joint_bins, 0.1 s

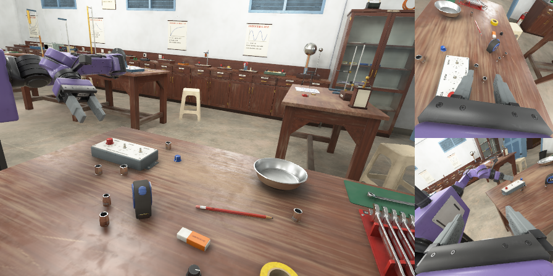R joints 121 83 76 117 146 84 -80, 376 -170 274, -18 95 -26, 96 12 -24, 94. L joints 130 82 61 141 26 83 57, 501 278 148, 81 8 -58, 19 -97 12, 46. Torso joints 653. Base. Camera 1145 47 340, -62 70 -36, 72 69 8

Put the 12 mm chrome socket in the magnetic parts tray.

128 128 128 128 128 128 128 255 121 109 124 119 120 140 142 125 128 128 128 128
